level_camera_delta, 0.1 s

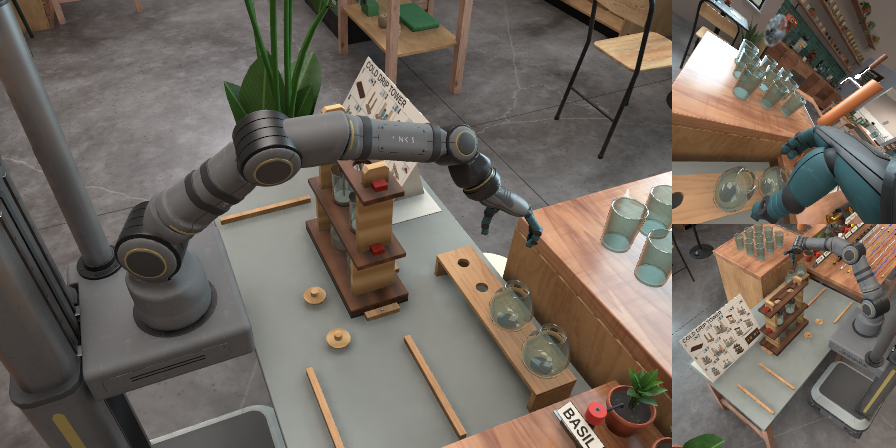R 293 715 753, 7 100 3, 93 -6 -37, 66, tips 13 0 105, 18 79 105, 4 79 106. Base. Camera 1011, -2 67 74, 100 3 0

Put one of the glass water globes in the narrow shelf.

R531557487497480507499t500500500i500500500m500500500 B500500500
